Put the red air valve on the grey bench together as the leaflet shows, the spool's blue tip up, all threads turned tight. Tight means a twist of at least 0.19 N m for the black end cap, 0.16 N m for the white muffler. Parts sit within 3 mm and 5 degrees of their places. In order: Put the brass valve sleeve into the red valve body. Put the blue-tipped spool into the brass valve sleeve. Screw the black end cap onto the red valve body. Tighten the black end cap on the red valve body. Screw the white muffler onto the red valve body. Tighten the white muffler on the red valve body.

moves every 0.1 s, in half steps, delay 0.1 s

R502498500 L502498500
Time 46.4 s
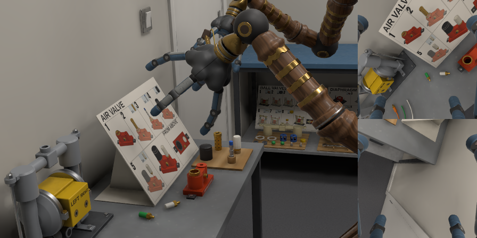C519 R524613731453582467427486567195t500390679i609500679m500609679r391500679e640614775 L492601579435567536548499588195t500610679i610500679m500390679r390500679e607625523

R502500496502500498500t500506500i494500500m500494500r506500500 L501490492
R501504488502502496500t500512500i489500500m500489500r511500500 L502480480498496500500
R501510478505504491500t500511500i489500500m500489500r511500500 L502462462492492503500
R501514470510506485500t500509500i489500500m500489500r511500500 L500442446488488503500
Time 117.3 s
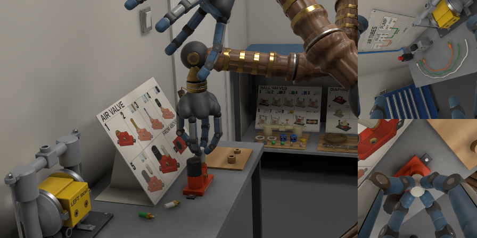C519 R505652614500600500594500465020t500480679i520500679m500519680r480500679e609592610 L489553531425562476503540592195t500610679i610500679m500390679r390500679e589579488

R502502500500548500500
R502502502500582500500e498468480
R502502502500596500500
R502502502500598502500e498466480
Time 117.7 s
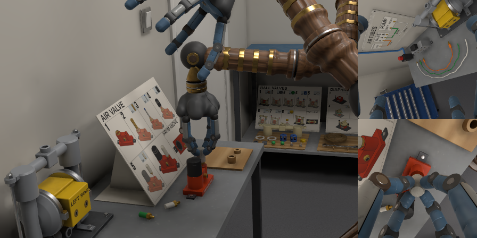C519 R505652614500600500570500429020t500480679i520500679m500519680r480500679e609589608 L490553531425561476503540592195t500610679i610500679m500390679r390500679e589579488

R502502502500598502500
R502502502500600500500e494464483
R502502502500600500500t501521488r528499482
R502502502500598500500e494464485
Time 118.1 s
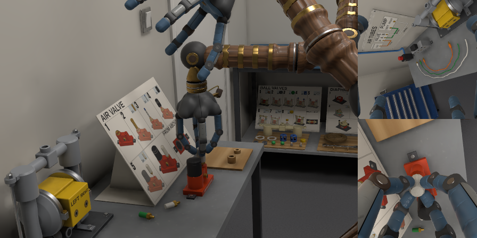C519 R505652614500600500501500400020t500480679i520500679m500519680r480500679e609581603 L490553531425561476503540592195t500610679i610500679m500390679r390500679e589579488

R502502502500598500500
R502502502500598500500
R502502502500598500500e493472491
R502502502500596500500
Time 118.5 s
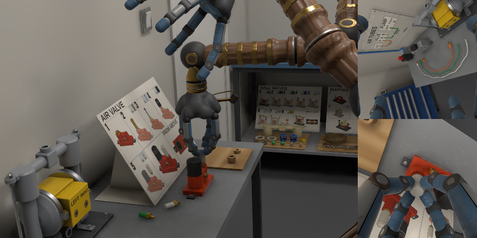C519 R505652614500600500433500426020t500480679i520500679m500519680r480500679e608574600 L489553531425561476503540592195t500610679i610500679m500390679r390500679e589579488

R502502502500594500500e493472491
R502502502502594500500
R502502502500594500500
R502502502500594500500e493476495
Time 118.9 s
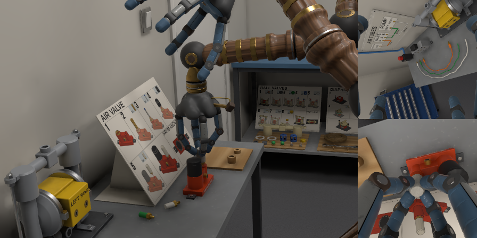C519 R505652614500600500400500490020t500480679i520500679m500519680r480500679e607568598 L489553531425561476503540592195t500610679i610500679m500390679r390500679e589579488

R502502502500594500500
R502502502500594500500e492478497
R502502500500594500500
R502502500500594500500e492480497
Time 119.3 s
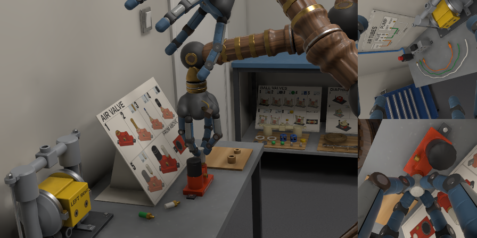C519 R505652614500600500419500559020t500480679i520500679m500519680r480500679e606562597 L489553531425561476503540592195t500610679i610500679m500390679r390500679e589579488

R502502500500594500500
R502502500500594500500
R502502500500594500500e492482499
R502502502500594500500e484468498
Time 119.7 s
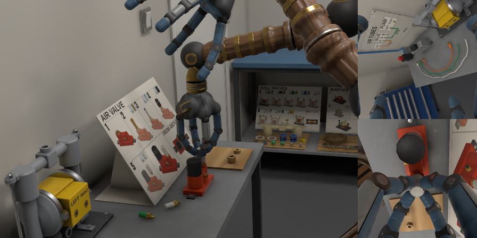C519 R505652614500600500478500598020t500480679i520500679m500519680r480500679e605558596 L489553531425561476503540592195t500610679i610500679m500390679r390500679e589579488

R502502500500594500500t501521488r529498481e486466498
R502502500500594500500
R502502500500594500500e492488501
R502502500500594500500
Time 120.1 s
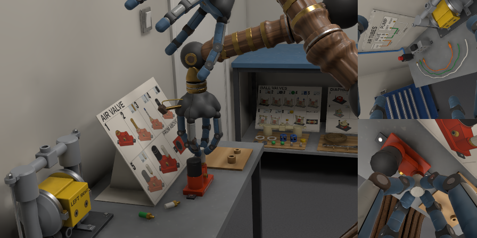C519 R505652614500600500549500587020t500480679i520500679m500519680r480500679e603552595 L489553531425561476503540592195t500610679i610500679m500390679r390500679e589579488

R502502500500594500500e492490501
R502502500498594500500
R502502500498594500500e494488501
R502502502500578500500e488478501
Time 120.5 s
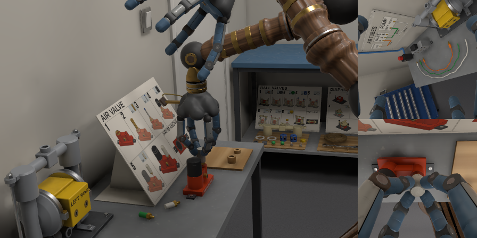C519 R505652614500600500594500533020t500480679i520500679m500519680r480500679e602549595 L489553531425561476503540592195t500610679i610500679m500390679r390500679e589579488

R502502500500542500500
hold
hold
R502498502500500500500
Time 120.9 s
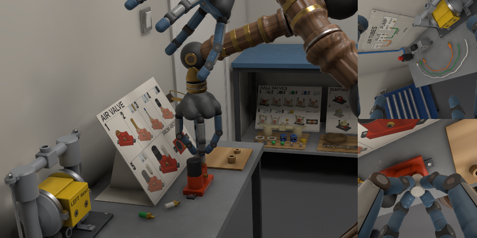C519 R505652614500600500600500506020t500480679i520500679m500519680r480500679e601546595 L489553531425561476503540592195t500610679i610500679m500390679r390500679e589579488

hold
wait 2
Rt501520488i471501482m501471482r527498482
R502500502500496500500t501510495i485501493m501485493r514499493
R502502500500492500500t500499500i499500500m500499500r501500500
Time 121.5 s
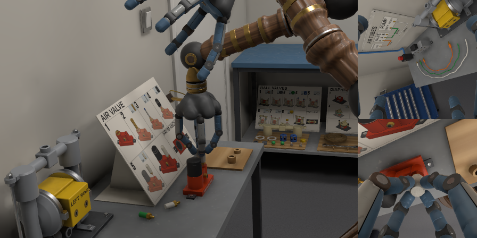C519 R505652614500600500600500506020t500480679i520500679m500519680r480500679e601546595 L489553531425562476503540592195t500610679i610500679m500390679r390500679e589579487

R502502500498490500500i501500500m500501500r499500500
R502502502498484500500t500499500i501500500m500501500r498500500
R500504502500454500500t500499499i501500499m500502499r498500499e504528504
R502502502500424500500t500497499i503499499m501503499r497500499e514544502
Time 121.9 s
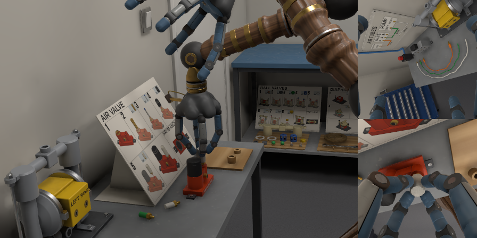C519 R505652614500600500599500514024t500478680i522501680m500522680r478500679e601546595 L490553531425561476503540592195t500610679i610500679m500390679r390500679e589579488

R502500502500410500500t500493499i507499498m501508498r493500499
R502498502498408500500t500495500i506499499m500507499r495500500
R502498502498408500500i504500500m500504500
R502500502500408500500e500516504
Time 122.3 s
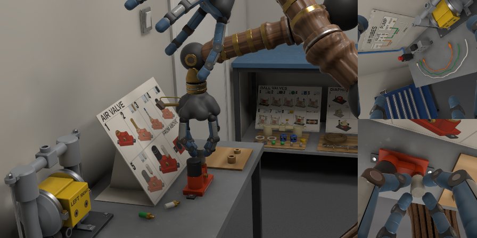C519 R505653614500600500571500571036t500472678i527500678m500527679r473500678e604554595 L489553531425562476503540592195t500610679i610500679m500390679r390500679e588579487

R502498502500408500500m500499500
R502498502498406500500i499500500
R502500502498406500500e500516504
R500498502500406500500
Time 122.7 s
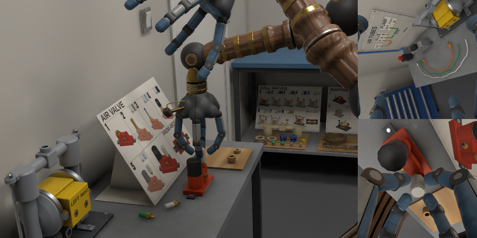C519 R505653614500600500507500600037t500472679i528500679m500528679r472500678e605558596 L489553531425562476503540592195t500610679i610500679m500390679r390500679e589579488

R502498504500404500500
R502500504500404500500e499522506
R502498502500404500500
R502498502500404500500
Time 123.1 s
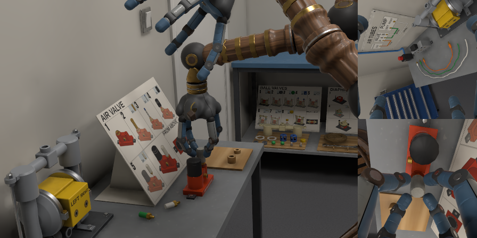C519 R505653614500600500438500578037t500472679i528500679m500528679r472500678e606562596 L489553531425562476503540592195t500610679i610500679m500390679r390500679e588579487

R502500502500406500500e497522508
R502500502500406498500
R502498502500404498500e497520508
R502498502498404500500
